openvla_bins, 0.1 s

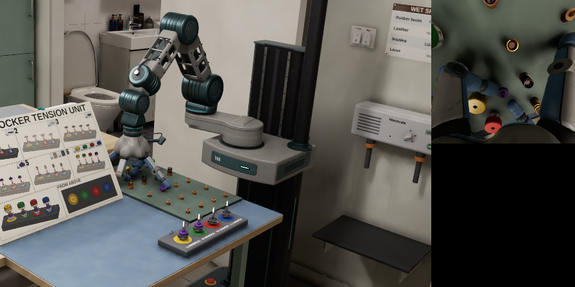R -267 122 1896, -9 95 30, -33 26 -91, 27, tips 0 -23 128, 126 0 136, 0 23 127, -126 0 136. Base. Camera 722, 9 -95 -31

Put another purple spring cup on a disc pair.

128 128 128 128 128 128 43 128 128 128 128 128 128 128 128 128 128 128 128 128 128 128
